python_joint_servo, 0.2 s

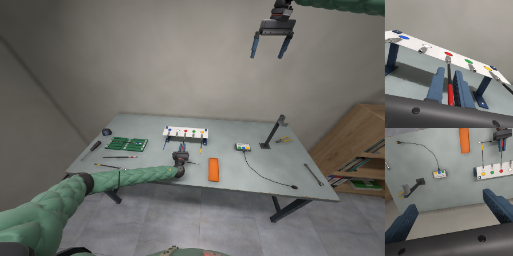R joints 124 47 -107 92 -67 97 -136, 800 -298 741, 0 0 -100, 0 100 0, 110. L joints 40 35 -86 94 -60 -67 -57, 792 105 120, 100 -5 8, -6 -99 14, 16. Torso joints 915. Camera 149 2 881, 74 3 -67, 4 -100 0
right.servo_j([2.161, 0.817, -1.863, 1.614, -1.175, 1.699, -2.377])
right.gripper.move(0.110)
left.servo_j([0.693, 0.615, -1.506, 1.645, -1.043, -1.172, -0.995])
left.gripper.move(0.016)
torso.move(0.915)

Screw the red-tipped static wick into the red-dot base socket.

right.servo_j([2.161, 0.818, -1.863, 1.615, -1.176, 1.699, -2.377])
left.servo_j([0.623, 0.597, -1.404, 1.650, -1.041, -1.161, -0.538])
